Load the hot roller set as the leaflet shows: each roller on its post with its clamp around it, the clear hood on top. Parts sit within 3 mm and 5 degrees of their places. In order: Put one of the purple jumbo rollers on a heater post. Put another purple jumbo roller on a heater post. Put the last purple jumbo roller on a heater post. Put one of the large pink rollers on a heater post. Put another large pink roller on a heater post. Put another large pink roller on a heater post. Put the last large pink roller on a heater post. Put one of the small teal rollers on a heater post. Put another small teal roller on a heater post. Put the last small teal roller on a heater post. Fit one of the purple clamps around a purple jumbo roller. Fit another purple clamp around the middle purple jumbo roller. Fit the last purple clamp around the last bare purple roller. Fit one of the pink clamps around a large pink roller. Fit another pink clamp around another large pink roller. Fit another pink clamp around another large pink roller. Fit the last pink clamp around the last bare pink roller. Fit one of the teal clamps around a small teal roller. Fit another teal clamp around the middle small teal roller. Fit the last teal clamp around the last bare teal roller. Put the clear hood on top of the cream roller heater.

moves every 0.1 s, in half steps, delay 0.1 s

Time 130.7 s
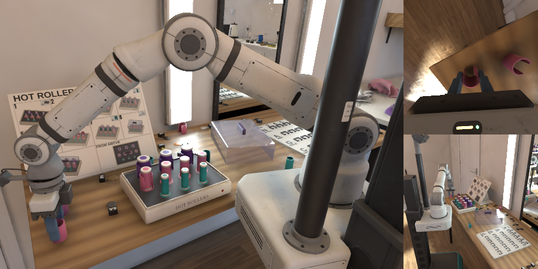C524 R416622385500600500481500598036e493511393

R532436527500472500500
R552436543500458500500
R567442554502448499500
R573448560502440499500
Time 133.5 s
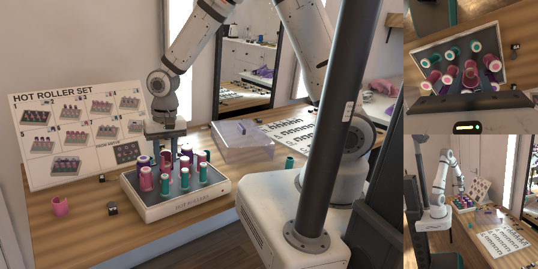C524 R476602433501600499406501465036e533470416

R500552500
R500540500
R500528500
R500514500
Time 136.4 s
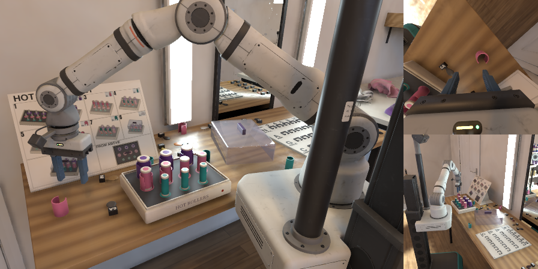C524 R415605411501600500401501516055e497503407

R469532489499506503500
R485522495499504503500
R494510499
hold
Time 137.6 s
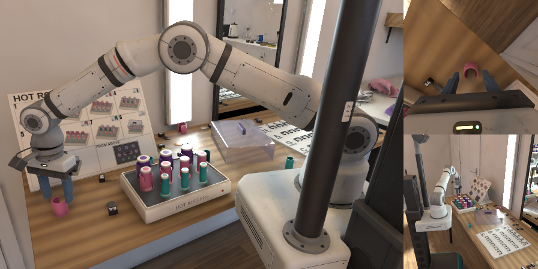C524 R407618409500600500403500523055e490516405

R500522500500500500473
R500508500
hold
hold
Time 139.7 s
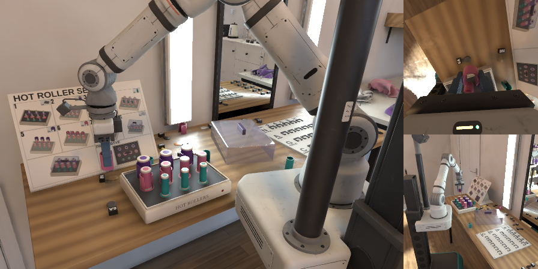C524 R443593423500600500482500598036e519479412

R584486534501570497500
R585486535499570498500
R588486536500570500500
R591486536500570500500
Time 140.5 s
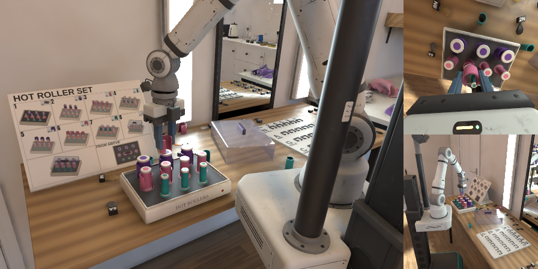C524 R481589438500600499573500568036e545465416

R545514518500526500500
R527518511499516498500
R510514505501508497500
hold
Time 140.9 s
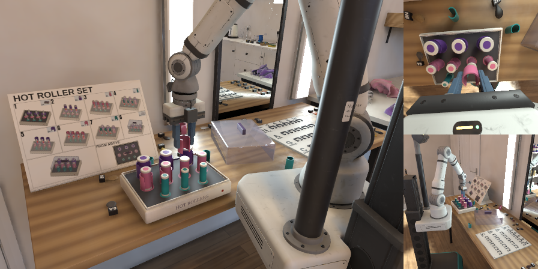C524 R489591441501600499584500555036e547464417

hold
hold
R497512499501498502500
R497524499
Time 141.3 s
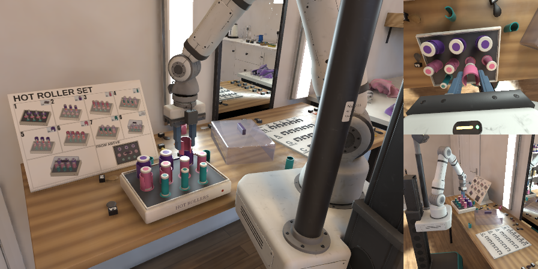C524 R490592441502600500584499554036e547465417

R500530500
R500530500
R500538500
R500550500
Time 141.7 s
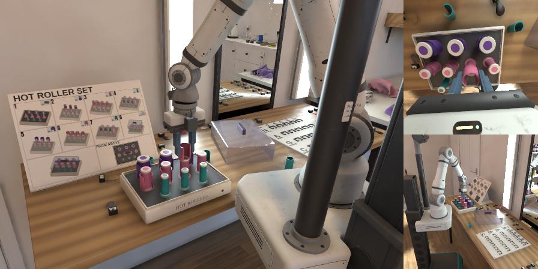C524 R489598441501600500584499555036e543466418

R500554500
R500552500
R502542499
R502530499
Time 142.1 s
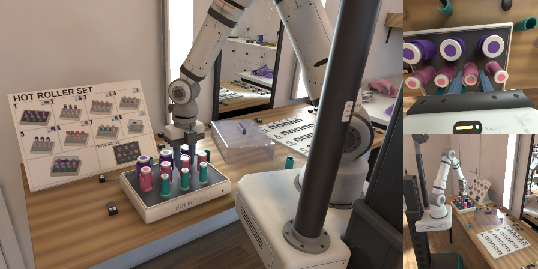C524 R489609441501600500584499555036e534471422

R500514500
hold
hold
R498502501500498500512
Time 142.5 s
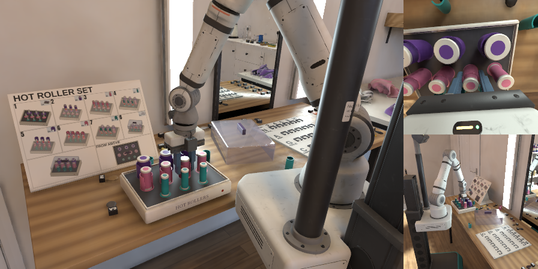C524 R489612441501600500584499555036e531473423

hold
hold
R500502500
hold
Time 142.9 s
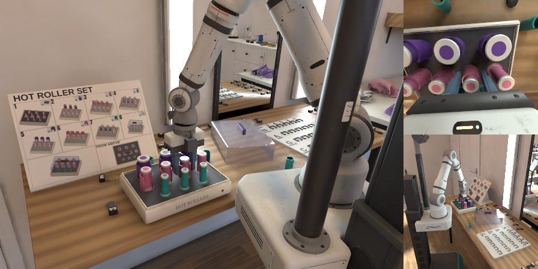C524 R489613441501600500583499555048e531473423

hold
R500490500
R500474500
R501452504498506501507
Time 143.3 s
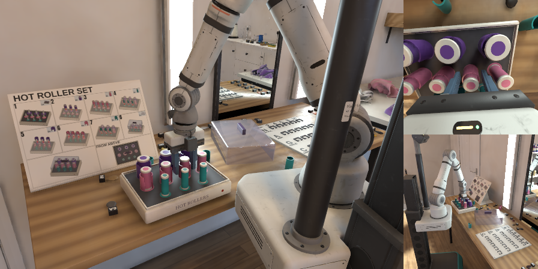C524 R489611441501600500583499555048e532473423

R499428510497512499500
R497424533496524498500
R498438566495538496500
R496464596493550497500
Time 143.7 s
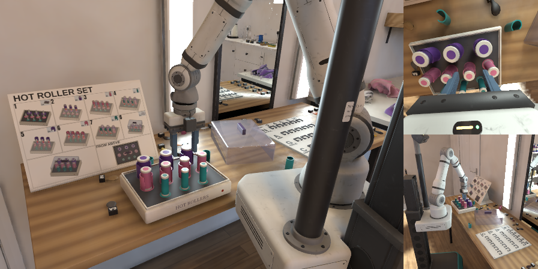C524 R489597446501600498590500544055e541467421

R493486610492556498500
R493500610490560499500
R493510610490564499500
R491514611488568500500
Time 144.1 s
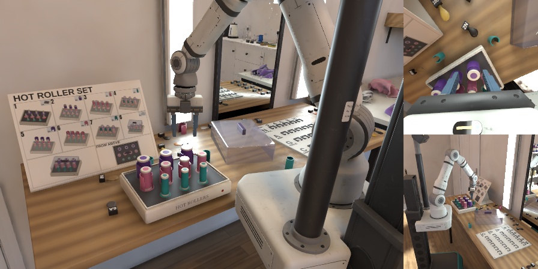C524 R488595471500599490600500497055e540472435

R491516611489570502500
R490516609491572504500
R490516609492572505500
R488516613491572508500
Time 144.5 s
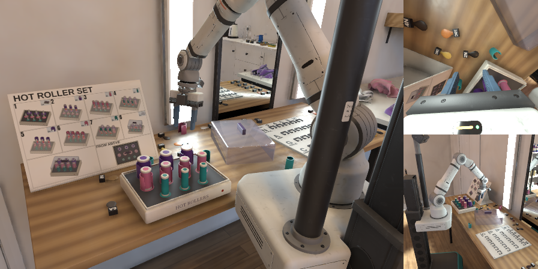C524 R486598492492598484588499452055e538478447

R488516613492572510500
R489516612494570509500
R489516612497566509500
R488520613497562509500
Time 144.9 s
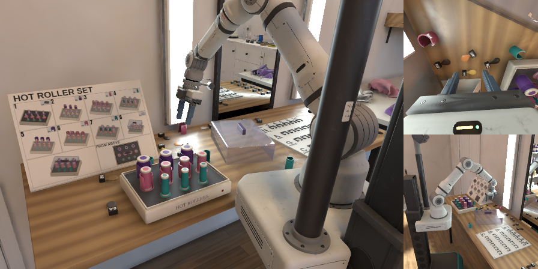C524 R483601516478597486552499415055e539488461

R488522613498558511500
R490526602499550510500
R492528586500540507500
R494530564501528504500
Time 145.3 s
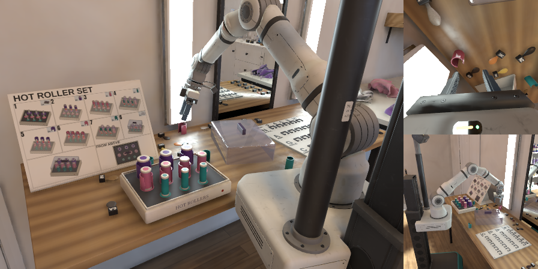C524 R481607539468595495515499401055e539499473

R495528539502518503500
R498520518504510502500
hold
R498502501
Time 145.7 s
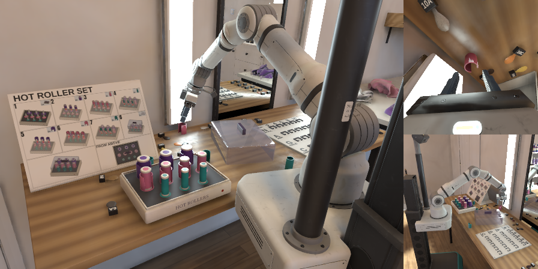C524 R481612546466594499503500400055e539507478

R499500498500500500500
R499500498
hold
R499502498500502500500
R497510495500504500500
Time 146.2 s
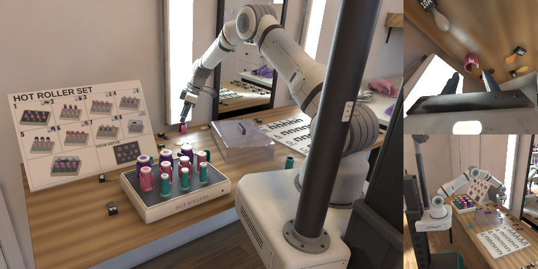C524 R481612546466594499502500400055e539507478

R497520495
R498530497
R499534498
R500536500
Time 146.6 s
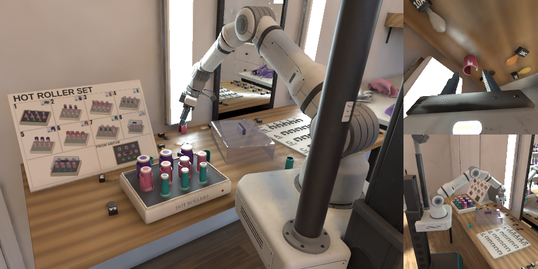C524 R480616546466594500501500400055e538508478

R500530500
R500524500
R500514500500500500473
hold
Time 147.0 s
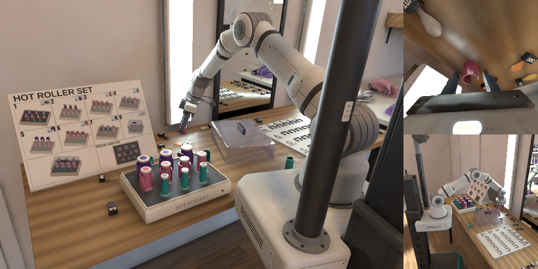C524 R480623546466594500501500400055e537512480

R500500500
hold
hold
hold
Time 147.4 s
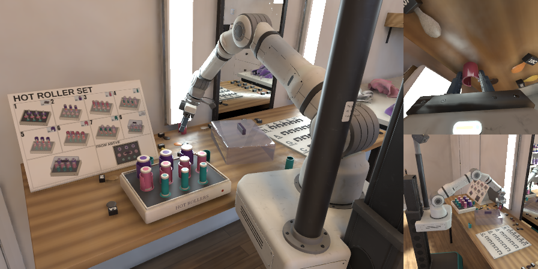C524 R480623546466594500501500400036e536513480

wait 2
R500490500500500500490
R500476500
R503456486500496500500
R509442463500486500500
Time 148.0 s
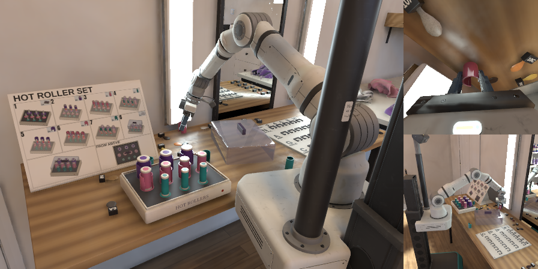C524 R480621546466594500501500400036e537511480

R513440436500474500500
R518446414500464500500
R522456398499458498500
R524462391499454498500
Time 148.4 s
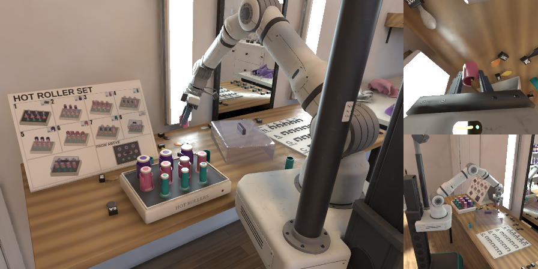C524 R482609534466594495518501402036e540498472

R526466390497450499500
R526470390497448499500
R525470388499446498500
R525470388499446498500
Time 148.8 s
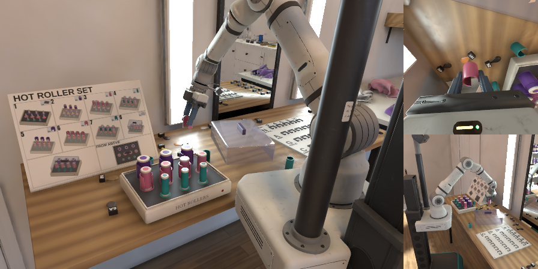C524 R488602511470594483550501414036e543486461

R526472390499446498500
R528472389499446498500
R526472390497446499500
R528470389497448499500
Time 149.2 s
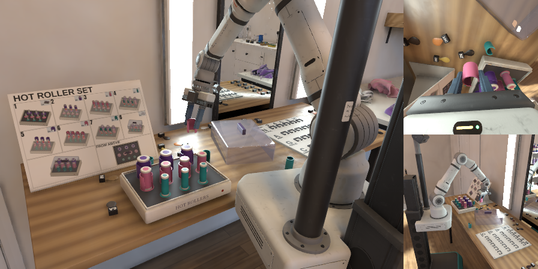C524 R493596487479594474580501440036e546476449

R527474392499450498500
R527476392499454498500
R525484400499460498500
R522492414499470498500
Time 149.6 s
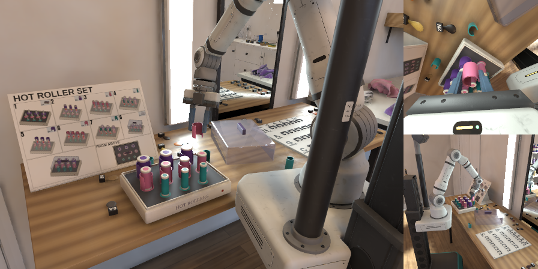C524 R499590461492594467597500475036e550467433

R517504434497478499500
R509514458497484499500
R505514478
R502508492500498500500
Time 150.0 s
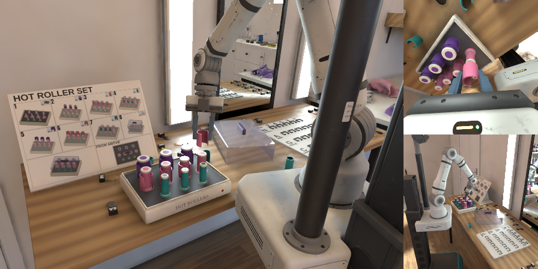C524 R502591449497594466599499489036e550466429

hold
hold
hold
R499510498
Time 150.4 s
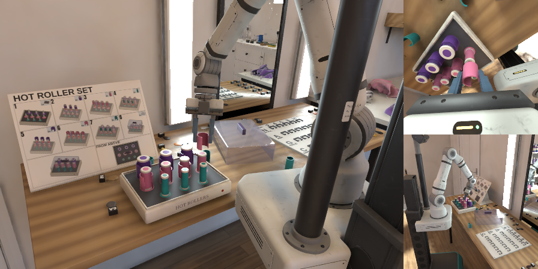C524 R502592448497594466600499490036e550466429

R498522497
R497530499
R500530500
R500538500
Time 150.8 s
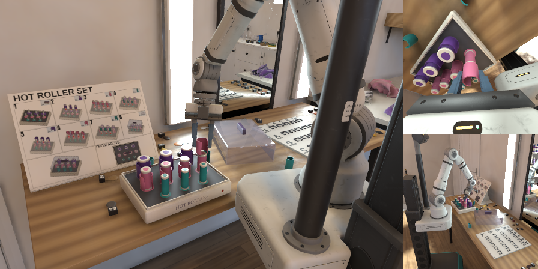C524 R502596448497594465600499490036e547467431

R500550500
R500556500
R500552500
R500540500
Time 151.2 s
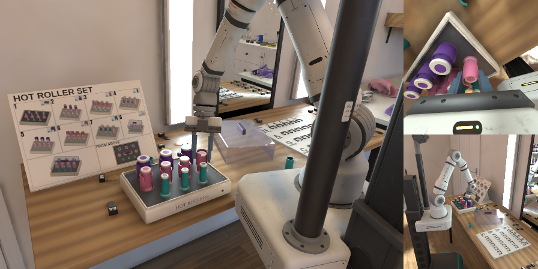C524 R502607448497594465600499490036e541472436

R500528500
R502514499
R500504500
hold
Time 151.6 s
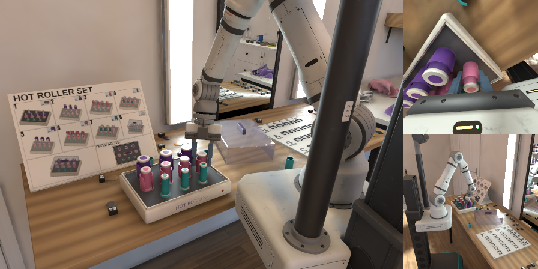C524 R502612448497594466600500490036e538475439

hold
R500502500500498500512
hold
hold
hold
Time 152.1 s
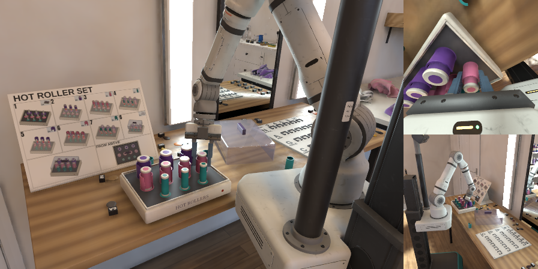C524 R502612448497594465600500491044e537475439

hold
hold
R499490498
R499476498
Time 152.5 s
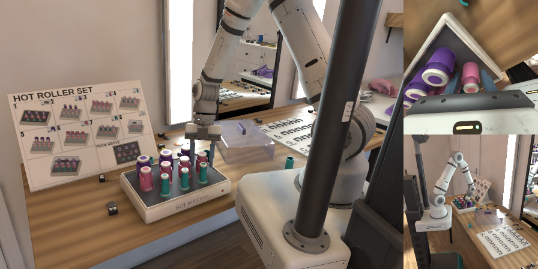C524 R502611448497594465600499491048e538475439

R498452501502504499500
R495428503504512499500
R472420511509524499500
R442430524512538497500
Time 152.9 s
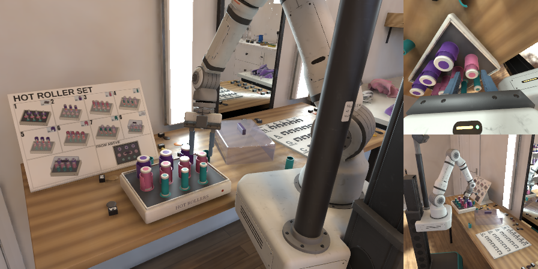C524 R501600449496595468599499485048e543470434

R413454535514550496500
R399480542516558495500
R395500544516562492500
R395512544517564489500
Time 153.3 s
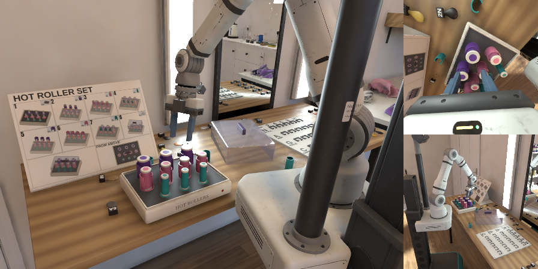C524 R483592456490598481586499450048e544468429

R401528543517564489500
R411548539514560488500
R430562531511552488500
R454570521508542490500
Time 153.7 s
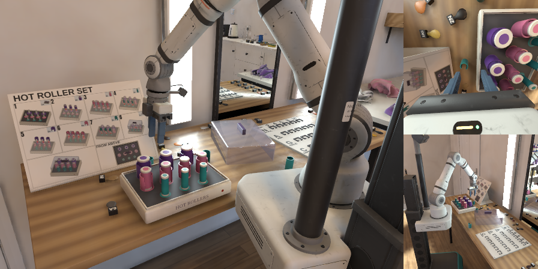C524 R463599465495600496556499417048e528478433

R478564510506530494500
R493550504504520495500
R498530501
R500514500500504500500
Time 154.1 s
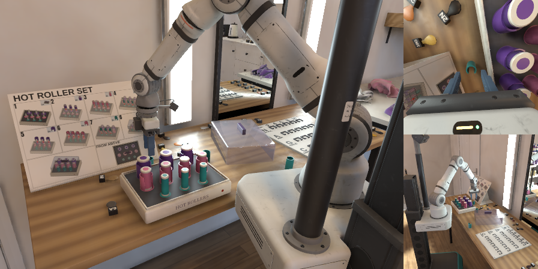C524 R458611467500600500538500408048e517487436

hold
hold
hold
R499514498500498500500
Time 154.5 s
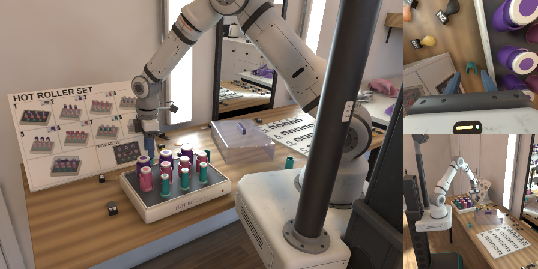C524 R458612467500600500537500407048e517488436

R499530496
R501544497
R500548500
R500538500
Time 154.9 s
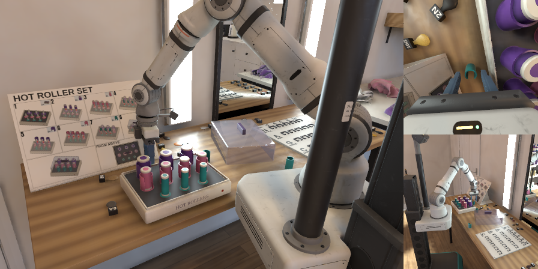C524 R458619467500600500538500408048e514491437

R500522500501500502472
R500508500
hold
hold
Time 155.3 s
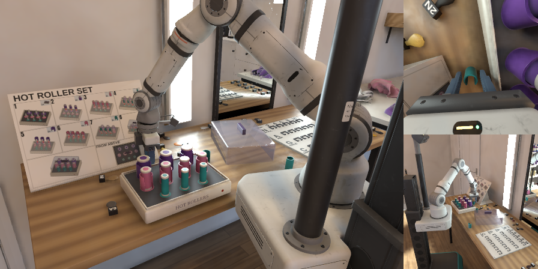C524 R458624467500600500538500408038e512494438

hold
hold
R500498500
R500484500
R502464499500496500500
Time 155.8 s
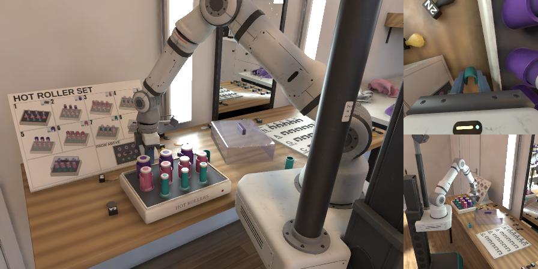C524 R458623467500600500538500408028e512494438

R501436497500480500500
R503416493501462497500
R506402484502446499500
R513402468500434500500
